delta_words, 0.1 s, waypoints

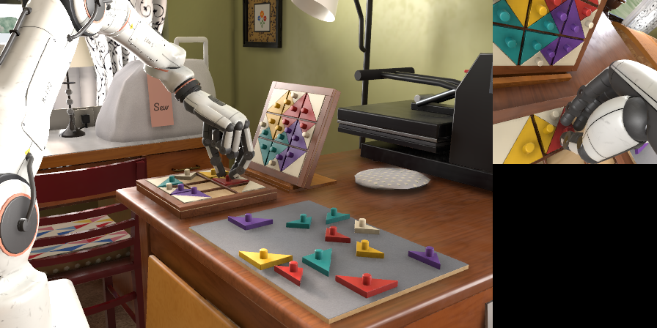R -45 313 1190, 2 100 -1, 97 -3 -25, 9, tips 22 50 177, 34 78 178, 9 82 178, -14 61 80, -31 60 73. Camera 371, 0 24 97, 100 0 0

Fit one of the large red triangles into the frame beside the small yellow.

R right 2 up 17 near 3 open 20t500492500i499514500m500509500r500497508l500498505
